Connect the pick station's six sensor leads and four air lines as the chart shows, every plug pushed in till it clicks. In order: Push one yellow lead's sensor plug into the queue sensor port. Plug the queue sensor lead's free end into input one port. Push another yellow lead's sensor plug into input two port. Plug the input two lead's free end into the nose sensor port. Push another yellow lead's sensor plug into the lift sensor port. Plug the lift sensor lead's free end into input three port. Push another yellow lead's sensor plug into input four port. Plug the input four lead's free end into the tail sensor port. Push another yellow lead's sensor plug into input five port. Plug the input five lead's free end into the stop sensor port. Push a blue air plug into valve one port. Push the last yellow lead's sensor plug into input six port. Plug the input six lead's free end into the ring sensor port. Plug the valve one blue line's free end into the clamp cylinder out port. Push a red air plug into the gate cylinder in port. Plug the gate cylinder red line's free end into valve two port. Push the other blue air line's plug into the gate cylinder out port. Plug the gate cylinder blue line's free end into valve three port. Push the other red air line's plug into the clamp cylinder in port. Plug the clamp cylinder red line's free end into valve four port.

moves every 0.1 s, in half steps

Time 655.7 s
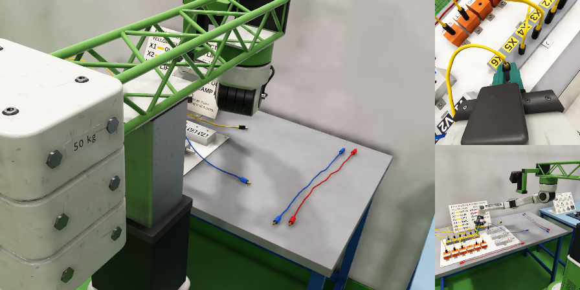C532 R451728680431569479470499595014e538669622

R500508500e503494501
R500502500e504492502
R500498500e504494500
R500496500e503496501
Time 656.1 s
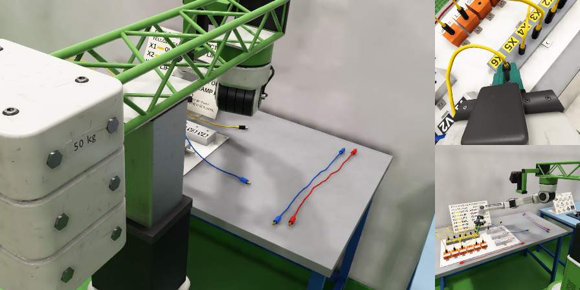C532 R451728680432570480470499596014e539668622

Re502498499
hold
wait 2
R500502500
R500510500
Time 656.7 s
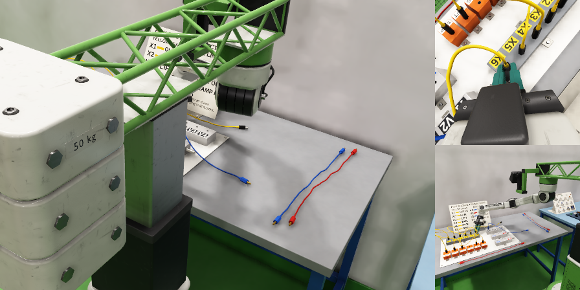C532 R451728680432571480470499596014e539668622

hold
hold
R502506499
R500502500
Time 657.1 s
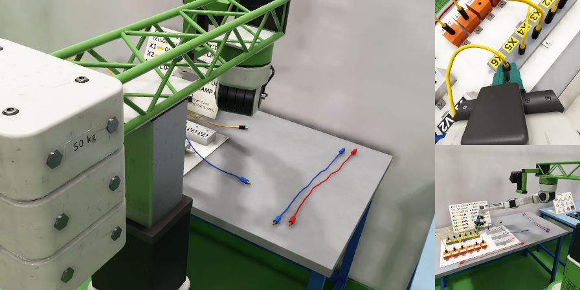C532 R451728680431570479470499595014e538668622

R500500500
hold
hold
R500500500500500500511
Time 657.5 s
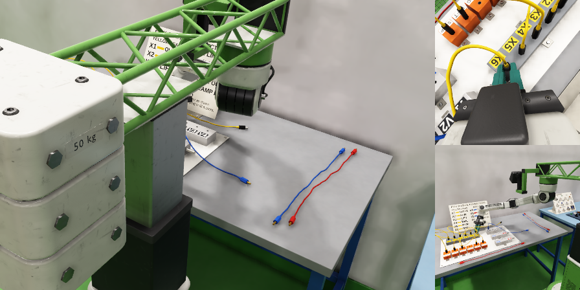C532 R451728680432570479470499595014e539668622

hold
hold
hold
hold
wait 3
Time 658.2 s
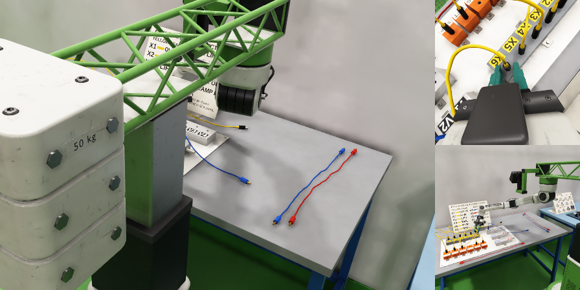C532 R451728680432570479470499595025e538668622

R505494501
R511488503
R522474506
R531460510e531476501
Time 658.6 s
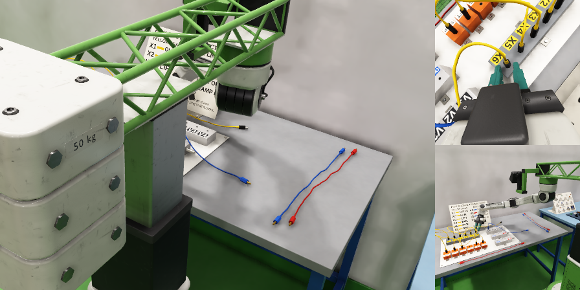C532 R454724681432570480470499596025e541667622

R545440513e540464505
R556424516
R565412515501500497500
R571408514502500492500
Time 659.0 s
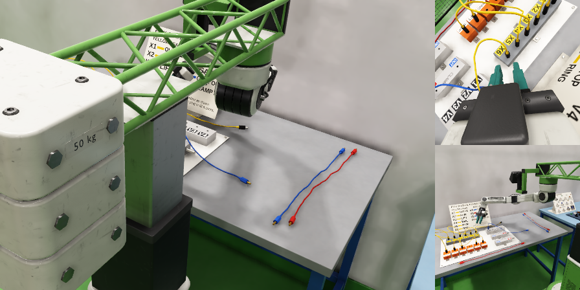C532 R466708684433572480471499596025e550659623

R579410509506498483500e553432499
R590416503507496473500e552418498
R600424493512496461500e553410495
R607432481516494451500e558406485
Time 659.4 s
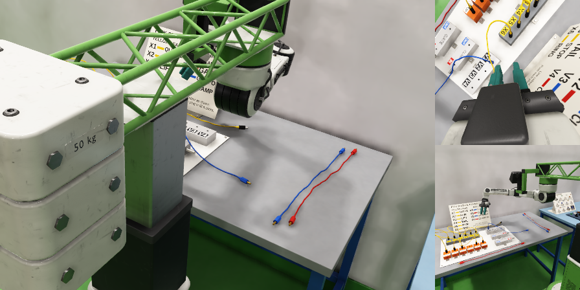C532 R486691684452586485468499595025e562643622

R608442467519494445500e558404476
R606454452520492442500e553408471
R602466436521490441500e556412461
R596480426521490441500e547424461
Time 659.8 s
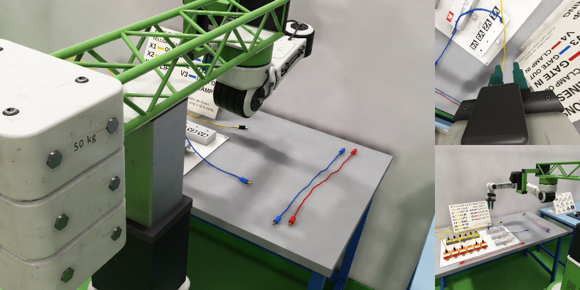C532 R509682673492600498462498593025e574623615

R578492427523490440500e527428468
R560504437525490439500e502436483
R541514455526492438500e473450504
R526520473526494438500e443466526
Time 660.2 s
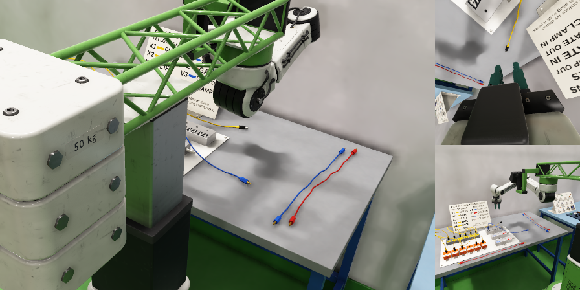C532 R520682662530594515457499590025e576610611

R512524488527496443500e427484538
R502526496523498452500e425500539
R500522500517498465500
R501514502512498477500
